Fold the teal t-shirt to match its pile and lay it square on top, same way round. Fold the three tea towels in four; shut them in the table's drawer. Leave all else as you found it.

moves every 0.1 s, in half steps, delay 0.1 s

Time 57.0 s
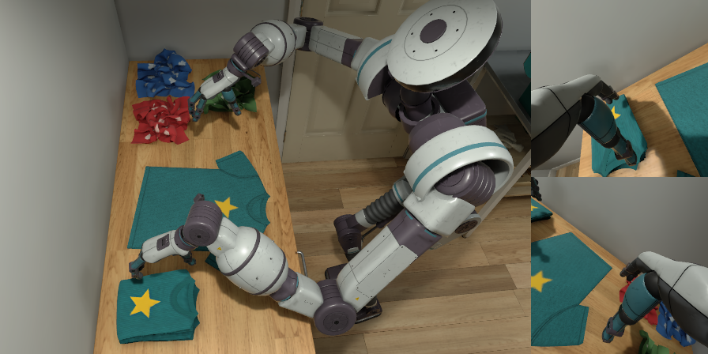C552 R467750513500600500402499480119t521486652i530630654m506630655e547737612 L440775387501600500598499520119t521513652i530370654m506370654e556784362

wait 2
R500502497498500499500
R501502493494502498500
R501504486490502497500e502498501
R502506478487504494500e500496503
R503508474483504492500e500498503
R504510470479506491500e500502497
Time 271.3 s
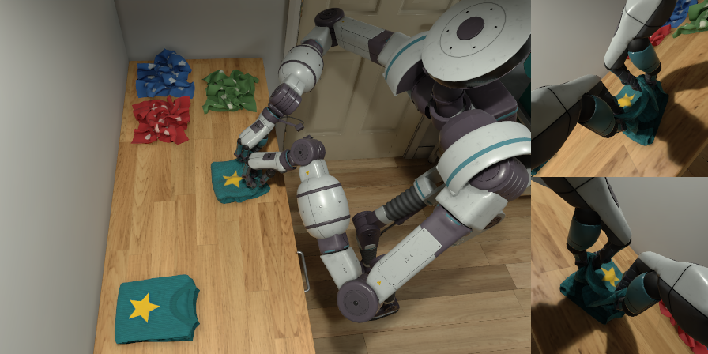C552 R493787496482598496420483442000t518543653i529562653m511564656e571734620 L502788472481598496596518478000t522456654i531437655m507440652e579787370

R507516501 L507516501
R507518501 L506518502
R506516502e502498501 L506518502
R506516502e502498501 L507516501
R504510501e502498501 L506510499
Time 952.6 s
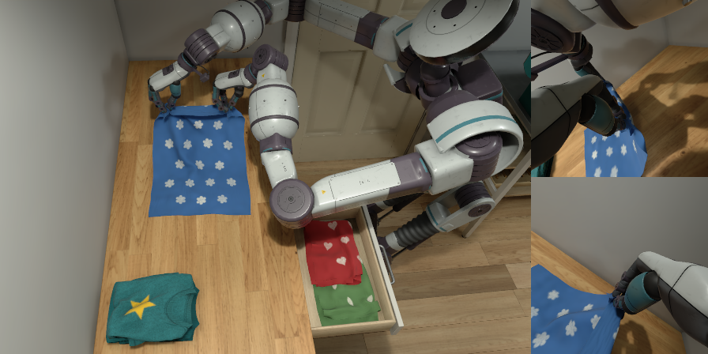C552 R423750519489599498403489480000t520546653i530562654m508563655e532704612 L475751526490600501599510490000t520453654i529436655m504441653e525733412

R496502533 L495502535
R495504535e515496517 L495502535e493492528
R495502532 L496502533500502500500
R497500520 L498502522
hold
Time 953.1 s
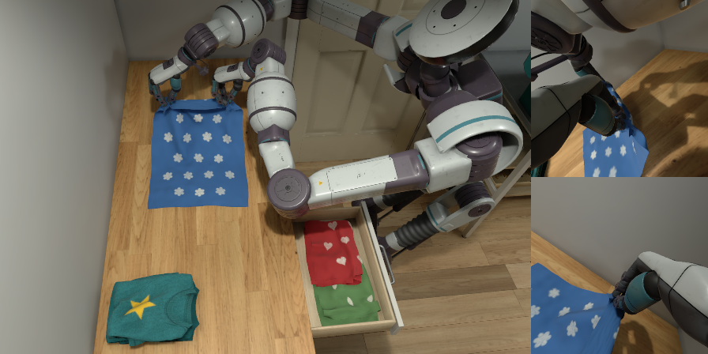C552 R422750527489599498402489481000t520546653i530562654m508563655e535704616 L474752534490599501599510490000t520453654i529436655m504441653e524732420

hold
hold
hold
hold
hold
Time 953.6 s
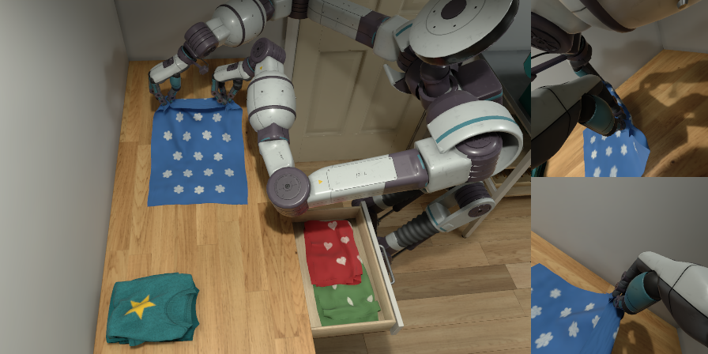C552 R422750528489599498402489481000t520546653i530562654m508563655e536704616 L474752535490599501599510489000t520453654i529436655m504441653e524732421

hold
hold
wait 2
R502498488500502500500 L503500484
R502496476 L502500468500502500500
R502496466500502497500 L503500458
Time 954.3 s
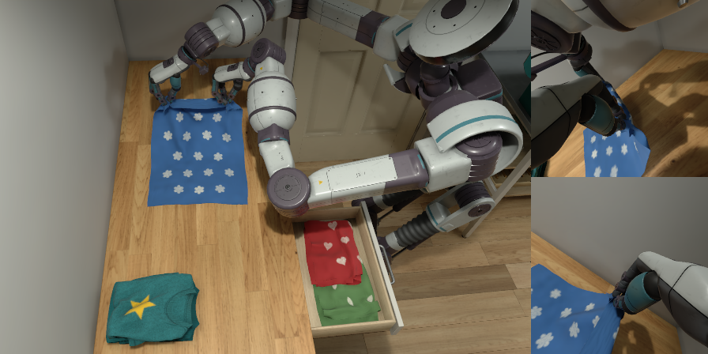C552 R422750527489599498402489482000t520546653i530562654m508563655e535704616 L474752534490599501599510489000t520453654i529436655m504441653e524732420

R502496463 L502500456500502497500
R502496466500502497500 L503500458500504497500
R502496468501502498500 L501500460e507498459
R502502468501502498500 L503504464498502499500
R502510466e485496480 L503508464500500497500
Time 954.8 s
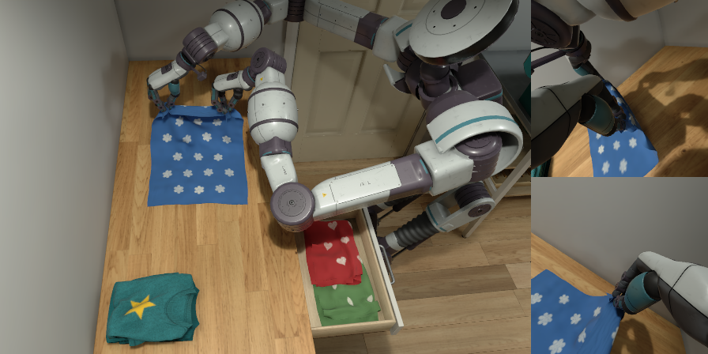C552 R423749518491600499402491483000t520546653i530562654m508563655e531704611 L475752523491600502599509487000t520453654i529436655m504441653e526734410

R502516463500500497500 L503514464
R502514463 L502514466
R502514463 L502514466498498499500
R503514464501502498500 L502514466
R503516464 L503514464500500497500
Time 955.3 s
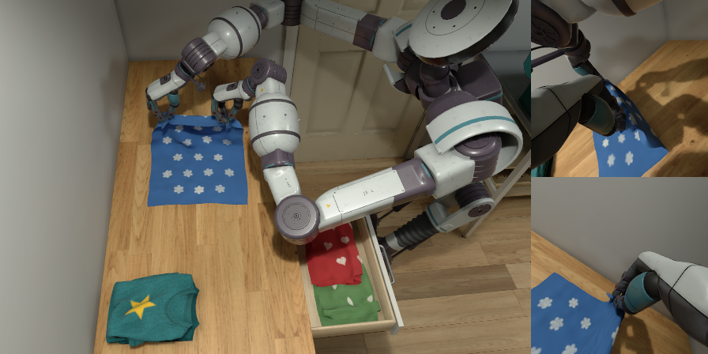C552 R424753509493600499402492484000t520546653i530562654m508563655e527704605 L476755514492600501599508487000t520453654i529436655m504441653e529736401

R503514464 L503516464500500497500e513504464
R503514461 L503514464
R502514463500500497500 L502514466500498497500
R502516466e486500476 L502514466
R502516466 L502516466
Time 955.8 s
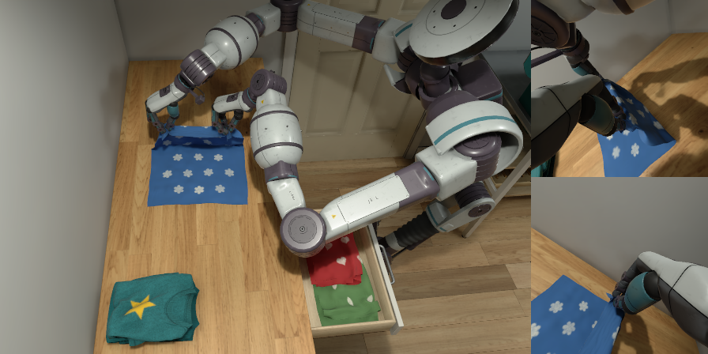C552 R424757500494600499401494484000t520546653i530562654m508563655e523706599 L476759505494600501599506488000t520453654i529436655m504441653e532738393

R501520467500502500500 L504522467500498497500
R504526467501502498500 L504526470
R503530471 L503530471
R503532471500500497500 L500530472498498499500
R501532470 L503530471500498497500e516508474
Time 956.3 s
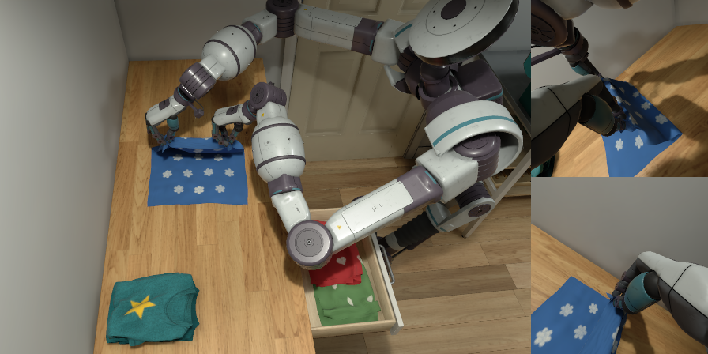C552 R425763492496600499401495486000t520546653i530562654m508563655e520708592 L477765497495600501599505489000t520453654i529436655m504441653e537741386

R501530470501502498500 L501528473500498497500e516506474
R503530471501502498500 L501530470500498497500e519508474
R504530470 L503530471500498497500
R503532471 L503530471
R502532468501500498500 L503530471498498499500
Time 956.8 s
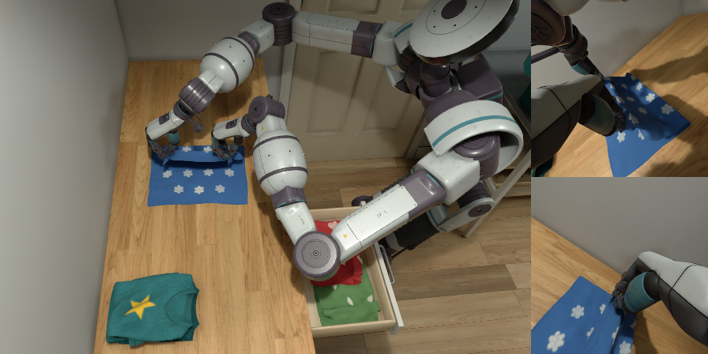C552 R426771484497600500401497486000t520546653i530562654m508563655e518712586 L478773490498600500600503491000t520453654i529436655m504441653e541744379

R500532472500502497500 L501530473498496499500
R501532473e492510475 L501532473500496497500
R503534474 L502534476
R502532476500502500500 L502532476501498498500
R503536474501502498500 L503534477501496498500
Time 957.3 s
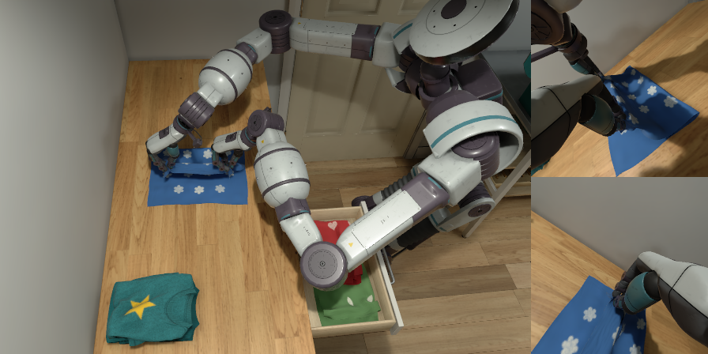C552 R426779477499600500401499487000t520546653i530562654m508563655e515715580 L478781483499600500600501493000t520453654i529436655m504441653e546747374

R503534474501502498500 L503534474e517508483
R501530473 L501530473498496499500
R503526471 L501524470
R503524471 L503524471500498500500
R503522471e494508475 L504522473500498500500
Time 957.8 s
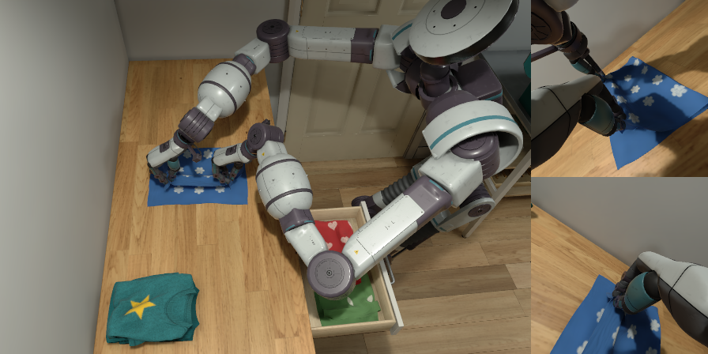C552 R427787470500600500401500489000t520546653i530562654m508563655e514720573 L478788476500600500600500496000t520453654i529436655m504441653e551750369

R502514481e495502483 L502516481
R501504493
hold
hold
hold
